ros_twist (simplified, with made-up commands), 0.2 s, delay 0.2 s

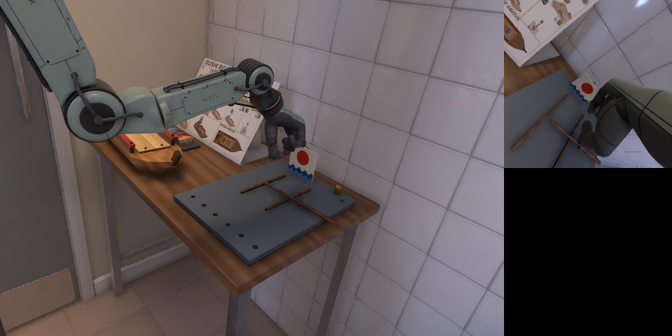R 668 96 969, 11 -20 -97, 88 47 0, 8, tips 22 37 128, 24 76 130, 8 52 90, -13 49 80. Base. Camera 230 -644 1372, 38 80 -46, 92 -37 10

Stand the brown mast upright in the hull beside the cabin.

twist: {linear: {x: -0.008, y: 0.006, z: -0.091}, angular: {x: -0.05, y: -0.04, z: -0.04}}
gripper: {position: 0.008}
thumb: {thumb_x: 0.000, thumb_y: 0.000, thumb_z: 0.000}
index: {index_x: 0.000, index_y: 0.000, index_z: 0.000}
middle: {middle_x: 0.000, middle_y: 0.000, middle_z: 0.000}
ring: {ring_x: 0.000, ring_y: 0.000, ring_z: 0.000}
cmd_vel: {linear: {x: 0.000, y: 0.000}, angular: {z: 0.00}}
